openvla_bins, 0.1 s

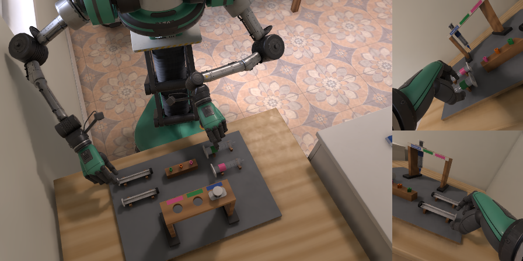R -265 153 1023, 50 61 61, 30 54 -79, 19, tips 15 23 125, 15 71 125, 6 44 75, -10 40 66, -21 39 60. L 62 43 1077, 26 80 54, -29 -47 84, 22, tips 15 -21 124, 15 -73 125, 6 -43 75, -10 -40 66, -21 -39 59. Base. Camera 1000, -3 -52 -85

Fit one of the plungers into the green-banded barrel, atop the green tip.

130 130 130 128 128 128 50 128 128 128 128 128 128 128 128 128 128 128 128 128 128 128 129 131 130 128 128 128 59 128 128 128 128 128 128 128 128 128 128 128 128 128 128 128 128 128 128
